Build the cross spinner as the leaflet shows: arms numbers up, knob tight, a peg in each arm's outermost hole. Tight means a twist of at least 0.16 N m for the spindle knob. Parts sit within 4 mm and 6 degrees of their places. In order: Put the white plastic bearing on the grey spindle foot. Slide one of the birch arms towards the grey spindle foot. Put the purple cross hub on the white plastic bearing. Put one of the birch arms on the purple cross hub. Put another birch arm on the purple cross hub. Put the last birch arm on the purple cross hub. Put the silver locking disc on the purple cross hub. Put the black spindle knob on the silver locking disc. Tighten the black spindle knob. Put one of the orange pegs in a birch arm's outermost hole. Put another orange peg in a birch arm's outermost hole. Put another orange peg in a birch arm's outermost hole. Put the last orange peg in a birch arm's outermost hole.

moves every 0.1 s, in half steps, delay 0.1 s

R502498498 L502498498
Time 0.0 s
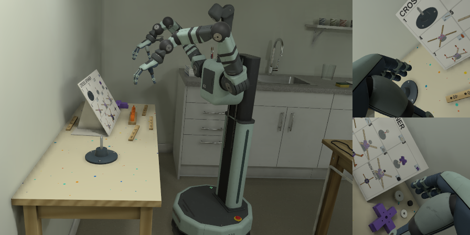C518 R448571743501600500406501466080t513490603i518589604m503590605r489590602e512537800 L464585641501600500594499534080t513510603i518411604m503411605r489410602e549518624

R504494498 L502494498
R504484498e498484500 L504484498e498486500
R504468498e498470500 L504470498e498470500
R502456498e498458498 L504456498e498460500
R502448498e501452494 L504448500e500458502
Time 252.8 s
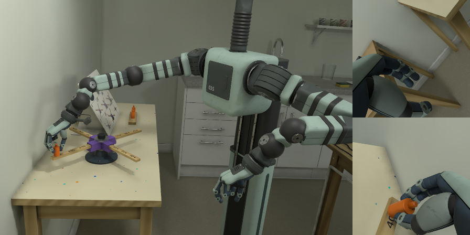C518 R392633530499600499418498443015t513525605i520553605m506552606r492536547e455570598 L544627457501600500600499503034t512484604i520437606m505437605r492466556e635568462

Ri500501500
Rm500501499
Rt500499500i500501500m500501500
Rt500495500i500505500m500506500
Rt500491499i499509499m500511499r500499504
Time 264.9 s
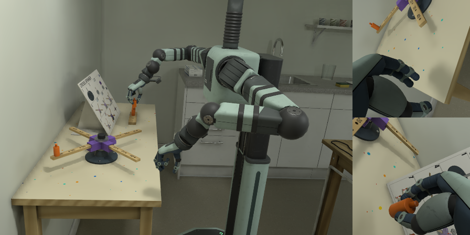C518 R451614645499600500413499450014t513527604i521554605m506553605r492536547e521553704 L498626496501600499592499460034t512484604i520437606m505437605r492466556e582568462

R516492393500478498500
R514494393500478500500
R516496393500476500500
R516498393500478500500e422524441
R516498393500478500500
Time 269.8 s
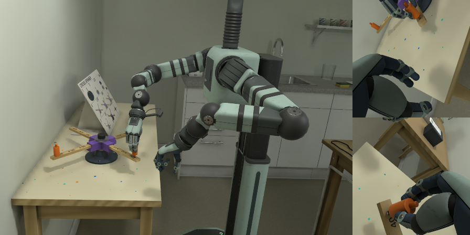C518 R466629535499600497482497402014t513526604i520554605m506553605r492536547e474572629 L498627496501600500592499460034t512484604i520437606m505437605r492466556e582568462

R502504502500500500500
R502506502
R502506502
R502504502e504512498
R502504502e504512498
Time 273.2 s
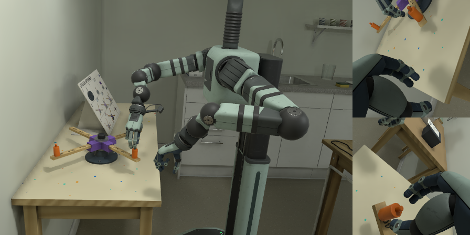C518 R466624536499600497482497402037t513515604i520564605m505564605r492534555e473569629 L498627496501600500592499460034t512484604i520437606m505437605r492466556e582568462

R491466579504512498500e497486562
R490478602500516498500e506498589
R489484612500518500500e513498598
R489488613500516500500e521494599
R487488611500516500500e529492600
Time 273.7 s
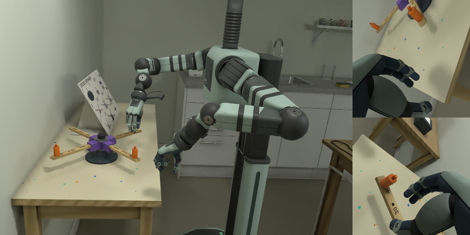C518 R463616558500600500470500405037t513515604i520564605m505564605r492534555e473566648 L498627496501600499592499460034t512484604i520437606m505437605r492466556e582568462

R490486608500518500500e535490595
R489488610500518500500e544492592
R489490612500516498500
R489492612500516498500
R489494612500518500500
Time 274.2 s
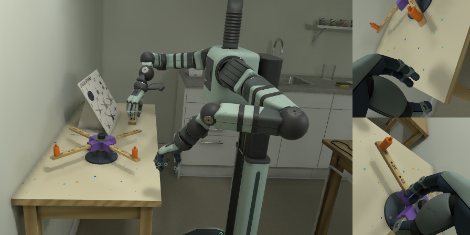C518 R459613587500600499455499411037t513515604i520564605m505564605r492534555e484563675 L498627496501600500592499460034t512484604i520437606m505437605r492466556e582568462

R489496610500518500500e572488577
R489498610500516500500e573486565
R488498609500516500500e576482559
R488498609500516500500e577482551
R487500611500518500500
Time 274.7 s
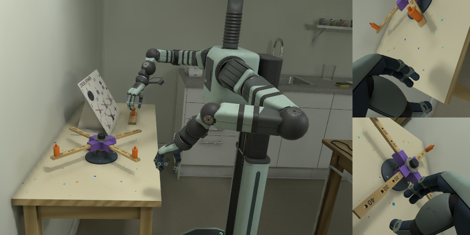C518 R456612618500600499441499419037t513515604i520564605m505564605r492534555e504558695 L499626496501600500592499460034t512484604i520437606m505437605r492466556e582568462

R488500609500518500500
R488500609500518500500
R488500607500516500500
R488500607500516500500
R488502607500518500500
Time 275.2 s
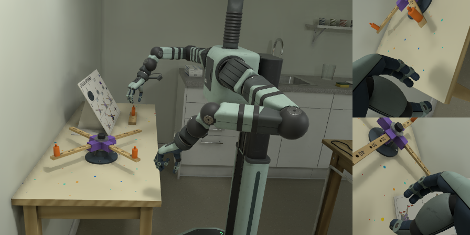C518 R452612648500600500429500430037t513515604i520564605m505564605r492534555e523552704 L498626496500600499592499460034t512484604i520437606m505437605r492466556e582568462

R490508608500518500500
R488514607500518500500
R488520607500518500500
R488524605500516500500
R488528605500516500500
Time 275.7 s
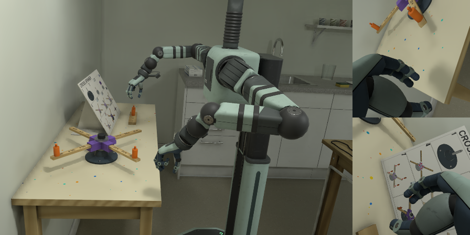C518 R448615678500600500418500443037t513515604i520564605m505564605r492534555e531550707 L498626496500600499592499460034t512484604i520437606m505437605r492466556e582568462

R486530603500518500500
R488530603500518500500
R488530601500518500500
R488534601500518500500
R487536597500516502500e455532485
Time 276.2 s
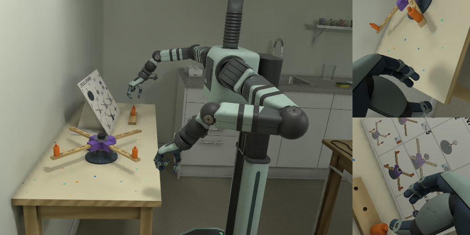C518 R444623707500600499410500457037t513515604i520564605m505564605r492534555e528552706 L498626497500600499592499460034t512484604i520437606m505437605r492466556e582568462

R489540575502512502500e455534485
R497546548502510500500
R498524522
R501506506
hold
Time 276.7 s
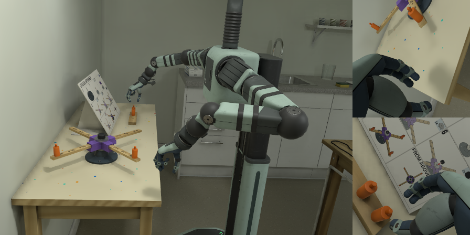C518 R442634724500600500406499466037t513515604i520564605m505564605r492534555e518559702 L498626497501600499592499460034t512484604i520437606m505437605r492466556e582568462

hold
hold
hold
R500498496
hold
hold
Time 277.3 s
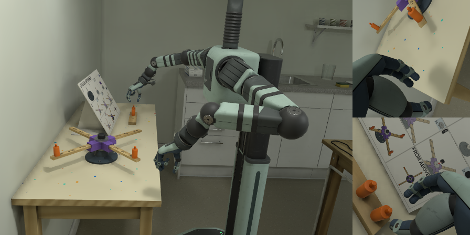C518 R442634724500600500406500466037t513515604i520564605m505564605r492534555e518559702 L498626497501600499592499460034t512484604i520437606m505437605r492466556e582568462

hold
R504518496
R506536497498500498500
R504544496
R500542496
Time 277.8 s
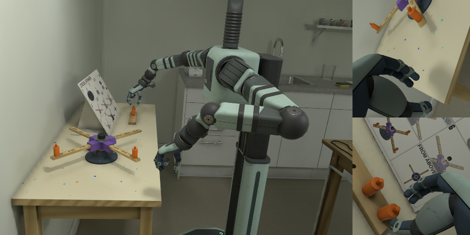C518 R442639724501600499406500466037t513515604i520564605m505564605r492534555e517560702 L499626497500600499592499460034t512484604i520437606m505437605r492466556e582568462

R502538498
R502532498
R502516500
R502504498
hold
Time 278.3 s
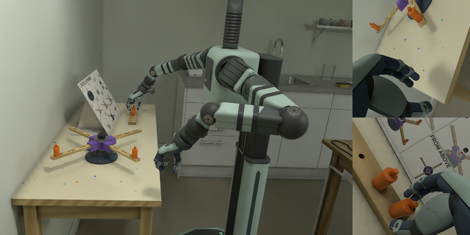C518 R442647724501600499406500466037t513515604i520564605m505564605r492534555e514565699 L498626497501600499592499460034t512484604i520437606m505437605r492466556e582568462

hold
Rt500501500i500498500m500498500
Rt500505500i500495500m500495500
Rt500508500i500492500m500492500
Rt500511500i500490500m500490500
Rt500502500i500499500m500499500
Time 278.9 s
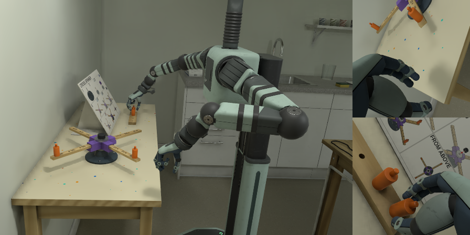C518 R442647723501600499406500466025t513520604i520558605m505558605r492534555e514565699 L498626497501600499592499460034t512484604i520437606m505437605r492466556e582568462

Rt501511497i499494498m500494498r500500499
Rt500498500i500497500m500497500r500500501
Rt500504499i500497499m500497499r499500500
Rt501515495i499492498m499493497r500500498
Rt503527489i498488496m499489495
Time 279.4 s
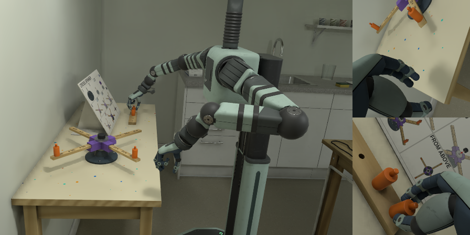C518 R442647723501600499406500466017t513523604i520553605m505553605r491534555e514565699 L498626497501600499592499460034t512484604i520437606m505437605r492466556e582568462

Rt503528488i498488495m499488494
R502492500i498486495m500487494r500500498
R502484500i498485495r500500498
R502466498r500500498
R502454498r500500498
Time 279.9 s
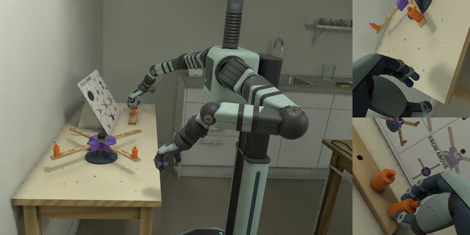C518 R442645724501600499406500466014t514527603i520553605m505553604r492534552e515565700 L498626497501600499592499460034t512484604i520437606m505437605r492466556e582568462

R504466498
Rt502526489r500500498
hold
hold
R502466500t502524490i498487495m499487495r500501498
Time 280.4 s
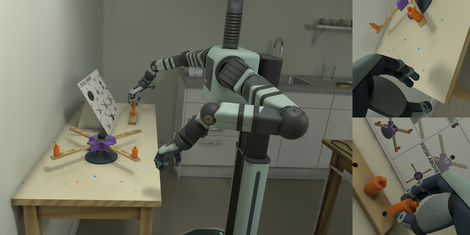C518 R443640723501600499406500466014t513526603i520553605m505553604r492534549e517561702 L498626497501600499592499460034t512484604i520437606m505437605r492466556e582568462

R502432496502500502500
R506410485502498502500m499488495
R511404471500496500500t502523491r500501499
R514416445500492500500t502522491i498488496m500489495
R515436419500488500500r500501500
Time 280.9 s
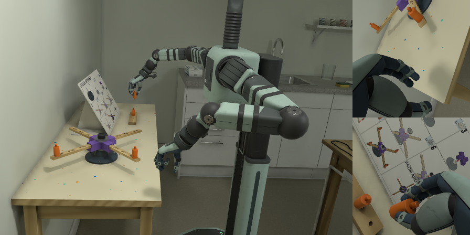C518 R443620719500600500407500464014t513526604i520553605m504553605r492535547e524553705 L499626497500600499592499460034t512484604i520437606m505437605r492466556e582568462

R517458403500488498500
R518474395500486500500
R520486392500486500500
R520494392500486500500t502521492
R518498393500486500500
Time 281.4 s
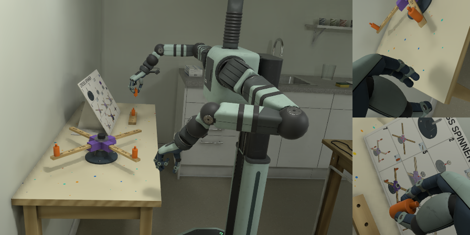C518 R448612692500600500412500453014t513526604i520553605m505553605r492536547e534549707 L498626497501600499592499460034t512484604i520437606m505437605r492466556e582568462

R518498391500486500500
R520498392498486500500i498489496m500490495
R520498394498486500500
R520500394500484500500
R518500393500484500500
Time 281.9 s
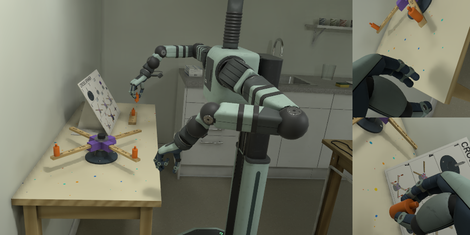C518 R452612662500600500419500442014t513526604i519553605m505553605r492536547e532549707 L498626496501600499592499460034t512484604i520437606m505437605r492466556e582568462

R518500393500486500500t502523491i499488495m499489495
R518498393500486500500e445522484 Le500500500
R518498393500486500500
R520502396500486500500
R516500395500486502500t503524490i497487496m500488495
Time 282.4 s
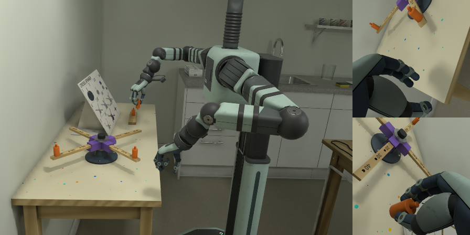C518 R457612633500600500427500431014t513526604i521552605m504553605r492536547e518554703 L498626496501600499592499460034t512484604i520437606m505437605r492466556e582568462

R518510397500486500500
R514534413500488500500
R511558437500492500500i498487495e458544465
R508566467t502523491m500489495
R503560490
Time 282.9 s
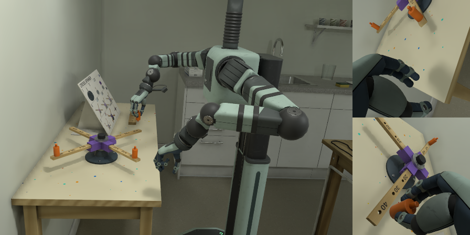C518 R460621610500600500435500424014t513526604i520553605m504553605r492536547e501562692 L498627496501600500592499460034t512484604i520437606m505437605r492466556e582568462

R502534502t502522491i498488495
R502512502t502521492
Rm500490496
Rt503522491m500489495
Rt503523491
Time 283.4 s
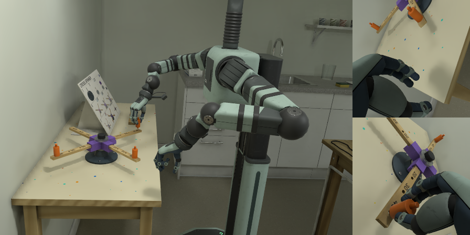C518 R460628610500600500435500424014t512526604i519552605m504553605r492536547e501566691 L499626496501600499592499460034t512484604i520437606m505437605r492466556e582568462

R498502500496500502500
R496506500494500503500t503524490i499487495
R498506500
hold
hold
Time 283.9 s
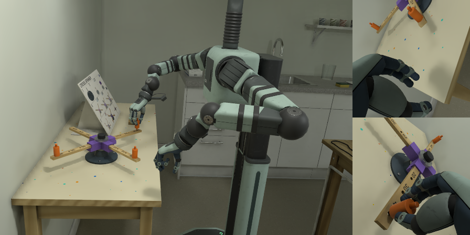C518 R460629609499600498435497424014t513526604i520552605m504553605r492536547e502567692 L498626496501600499592499460034t512484604i520437606m505437605r492466556e582568462

hold
R502502500t502523491
R502506502
R502506502
R502506502500500502500
R502506500
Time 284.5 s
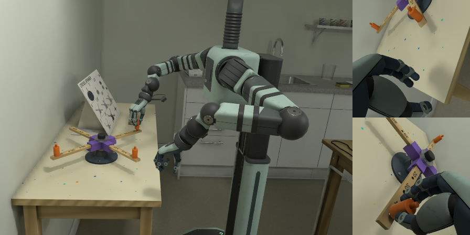C518 R460630609499600498435497424013t512526604i521552605m504553605r492536547e502567692 L498626496501600499592499460034t512484604i520437606m505437605r492466556e582568462

R502506500t503522491
R502506500
R502506500
R500504500
R500504500
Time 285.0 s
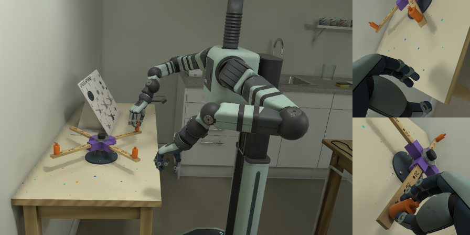C518 R460632609498600498435497424013t512526604i521552605m504553605r492536547e502568692 L498626496501600499592499460034t512484604i520437606m505437605r492466556e582568462

hold
R502500500
hold
hold
Rt502512497i498494498m500494498
Rt499500500i500499500m500499500
